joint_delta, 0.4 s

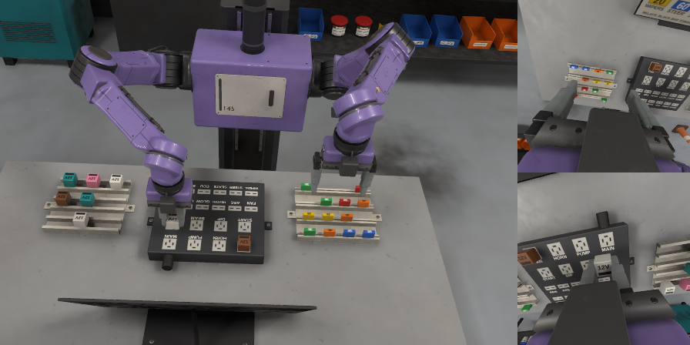R joints 127 30 59 84 -25 -103 74, 548 -161 108, -1 -1 -100, 2 -100 1, 28. L joints 148 19 39 66 6 -118 64, 548 203 258, 0 0 -100, 0 -100 0, 94. Torso joints 627. Base. Camera 1230 15 1030, -68 2 -74, -3 100 5

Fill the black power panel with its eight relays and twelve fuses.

R447337526366525516527472 L500500500500501500500500 B500500500
